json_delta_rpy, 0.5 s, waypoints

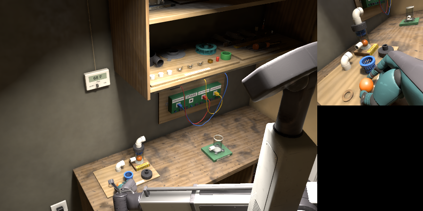R 479 608 36, 64 46 -61, 58 -81 0, 10, tips 15 25 122, 16 66 123, 7 32 77, -8 29 70, -16 30 60. Base. Camera -612 549 1160, 84 -10 -53, -11 -99 0

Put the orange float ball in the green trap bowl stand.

{"arm": {"position": {"x": 25.9, "y": -42.7, "z": 68.5}, "grip": 0.00, "thumb": {"thumb_x": 1.3, "thumb_y": 14.2, "thumb_z": -4.0}, "index": {"index_x": 0.7, "index_y": -11.4, "index_z": -2.0}, "middle": {"middle_x": 0.1, "middle_y": -0.5, "middle_z": -5.3}, "ring": {"ring_x": 0.1, "ring_y": -0.6, "ring_z": -5.8}, "little": {"little_x": 0.0, "little_y": 0.0, "little_z": -2.0}}, "base": {"forward": -0.2, "left": 0.5, "turn_left": 0.0}}
